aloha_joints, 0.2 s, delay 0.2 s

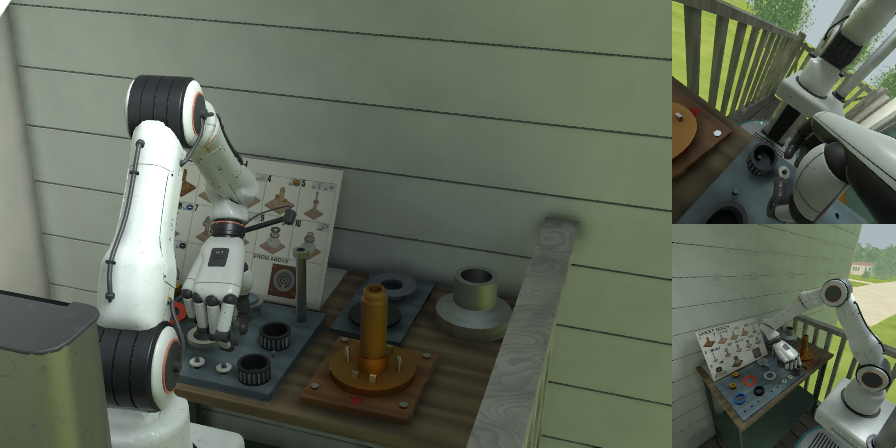R joints -10 31 102 -35 105 154, 459 33 72, -3 -11 -99, -99 -10 4, 21, tips 24 36 155, 24 94 157, 9 62 105, -14 57 94, -31 56 85. Torso joints 500. Base. Camera -803 -580 952, 86 29 -42, 32 -95 1
[-0.175, 0.540, 1.773, -0.618, 1.840, 2.682, 0.15, 0.024, 0.036, 0.155, 0.024, 0.094, 0.157, 0.009, 0.062, 0.105, -0.014, 0.057, 0.094, -0.031, 0.056, 0.085, 0.500, 0.000, 0.000, 0.000]

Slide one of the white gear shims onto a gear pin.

[-0.242, 0.516, 1.830, -0.559, 1.752, 2.735, 0.11, 0.024, 0.040, 0.155, 0.024, 0.091, 0.156, 0.009, 0.062, 0.105, -0.014, 0.057, 0.094, -0.030, 0.056, 0.085, 0.500, 0.000, 0.000, 0.000]
